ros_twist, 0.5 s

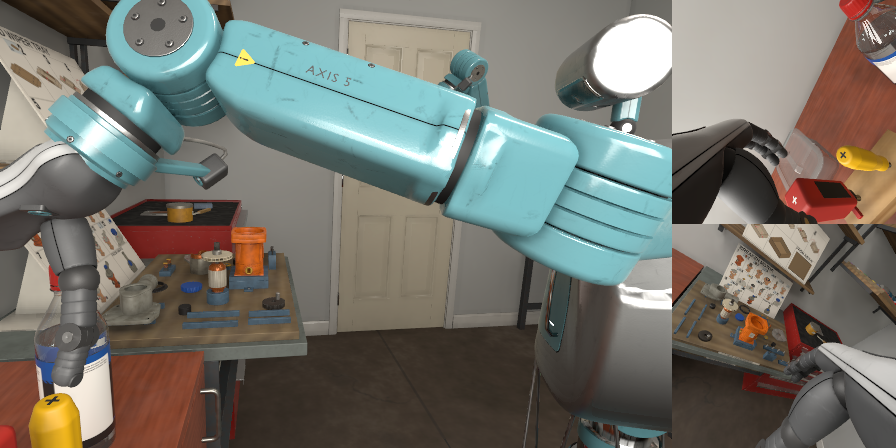R 447 -238 397, 0 0 -100, 100 0 0, 96, tips 15 -12 123, 21 106 124, 4 106 125. L 548 672 256, -14 31 -94, -92 -39 1, 74, tips 15 -2 124, 21 -92 125, 4 -92 125. Base. Camera 278 808 392, 34 -92 -19, -94 -35 3

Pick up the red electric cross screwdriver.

right_twist: {linear: {x: 0.000, y: 0.000, z: 0.000}, angular: {x: 0.00, y: 0.00, z: 0.00}}
right_gripper: {position: 0.096}
right_thumb: {thumb_x: 0.000, thumb_y: 0.000, thumb_z: 0.000}
right_index: {index_x: 0.000, index_y: 0.000, index_z: 0.000}
right_middle: {middle_x: 0.000, middle_y: 0.000, middle_z: 0.000}
left_twist: {linear: {x: -0.004, y: 0.013, z: -0.033}, angular: {x: 0.00, y: 0.00, z: 0.00}}
left_gripper: {position: 0.075}
left_thumb: {thumb_x: 0.000, thumb_y: 0.000, thumb_z: 0.000}
left_index: {index_x: 0.000, index_y: 0.000, index_z: 0.000}
left_middle: {middle_x: 0.000, middle_y: 0.000, middle_z: 0.000}
cmd_vel: {linear: {x: 0.000, y: 0.000}, angular: {z: 0.000}}
